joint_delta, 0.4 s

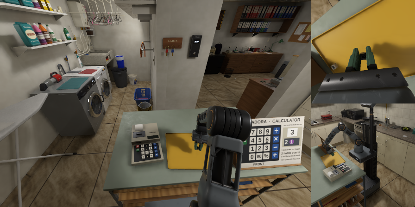R joints 22 34 103 -1 67 -1, 416 -148 69, -37 14 -92, 35 94 0, 18. Torso joints 497. Base. Camera 28 159 702, 82 -7 -57, -9 -100 0

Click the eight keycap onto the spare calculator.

R289463534420492351482 B500500500
